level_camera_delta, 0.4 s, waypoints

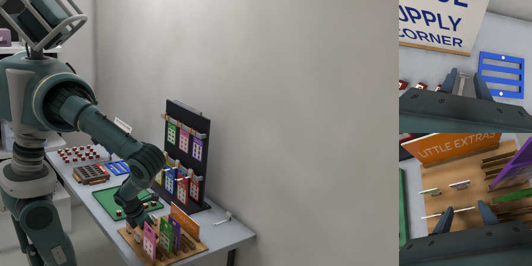R -122 841 1230, 41 87 29, 58 0 -82, 57. L -425 818 1919, 43 87 26, 52 0 -85, 40. Base. Camera 866, 2 34 94, 100 -7 0

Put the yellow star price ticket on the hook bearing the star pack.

R501499500500500500481 L500500500 B500500500
